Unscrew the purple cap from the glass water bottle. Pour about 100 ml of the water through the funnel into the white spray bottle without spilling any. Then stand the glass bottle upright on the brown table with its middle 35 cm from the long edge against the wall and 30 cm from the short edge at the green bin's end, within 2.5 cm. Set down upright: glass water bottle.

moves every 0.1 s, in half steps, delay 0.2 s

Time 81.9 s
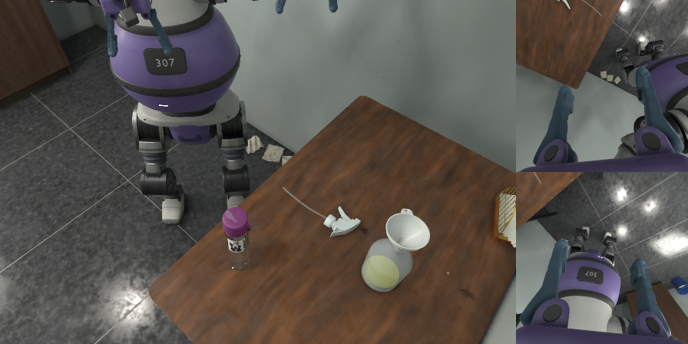C552 R439615422500600500400500495100e360571429 L527602441500600500400500495100e564562511

hold
R500500500500504500500 L497504497498494504500
R501500499500512500500 L496508493498486510500
R503502497500528500500 L494512487498478518500
R502504496500544500500 L492518483496470525500
R503504494500560500500 L489522475497460532500
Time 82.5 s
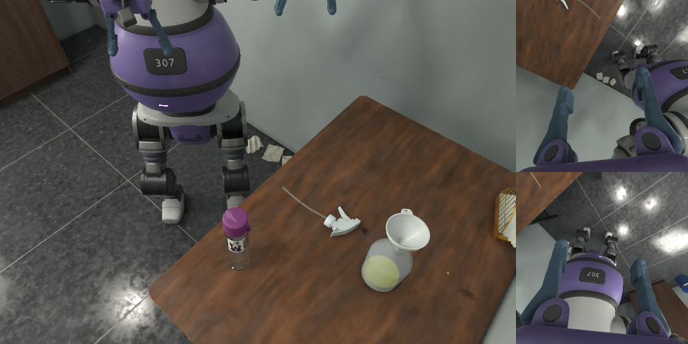C552 R439615422500600500400500502100e360571429 L526603440495600499401495487100e565563511

R505504493500574500500e504478513 L486526470498448540500
R505504493500584500500e505474517 L483528464500440548500
R505504493500588500500e505476517 L484528461504438553500
R505506493500588500500e506478516 L484528458511438554500
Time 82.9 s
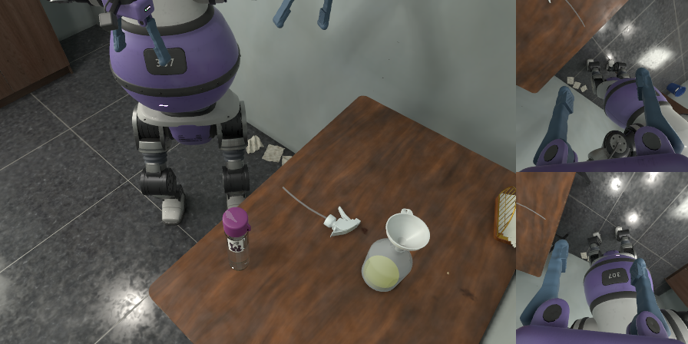C552 R440616420500600500413500550100e361568431 L524608434470595491416469456100e570570512

R503506492500588500500e506478516 L484526455516438556500e527560506
R503506492500588500500e508478517 L485524454520438560500e522562507
R505504493500588500500e510476518 L488522454524438562500e518558508
R505504493500588500500e510476518 L490524453529440562500e512546505
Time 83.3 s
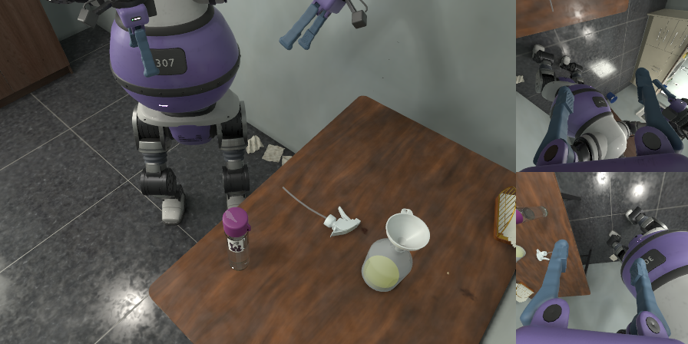C552 R441617419500600500464500593100e362563435 L520614425440576477465449422100e576584513

R505504493500588500500e512478519 L491524451534444564500e508530503
R503506492500588500500e513478521 L493526450538448566500e506524497
R503506492500588500500e513478521 L497526449540450566500
R505506493499588499500e514478522 L497528449542452567500
